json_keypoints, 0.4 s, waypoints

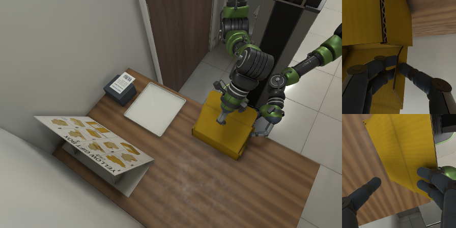R 543 26 259, -9 4 -100, -97 24 10, 58, tips 0 -38 145, 12 37 147, -12 37 147. L 503 114 116, 91 -29 -30, 34 93 14, 0, tips 0 7 142, 12 -9 144, -12 -5 144. Base. Camera 930 103 979, -34 -32 -88, -55 83 -9
{"right": {"points": [554.1, 20.8, 378.2, 580.8, 16.3, 255.0, 505.7, 35.1, 262.6], "thumb": [0.0, -38.1, 145.5], "index": [11.5, 36.8, 146.8], "middle": [-11.5, 36.7, 146.6]}, "left": {"points": [393.5, 148.6, 152.1, 506.0, 123.4, 117.3, 499.1, 104.8, 114.5], "thumb": [0.0, 7.2, 141.9], "index": [11.5, -8.6, 143.7], "middle": [-11.5, -5.0, 144.3]}, "base": [0.0, 0.0, 0.000]}

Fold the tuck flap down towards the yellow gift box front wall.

{"right": {"points": [530.8, 48.6, 354.1, 557.0, 45.3, 230.5, 479.1, 54.2, 238.9], "thumb": [0.0, -39.1, 145.5], "index": [11.5, 37.2, 146.9], "middle": [-11.5, 37.3, 146.6]}, "left": {"points": [393.9, 148.9, 151.4, 506.3, 123.6, 116.5, 499.5, 105.1, 113.6], "thumb": [0.0, -9.8, 133.9], "index": [11.5, 21.3, 121.9], "middle": [-11.5, 4.0, 140.0]}, "base": [0.0, 0.1, 0.000]}
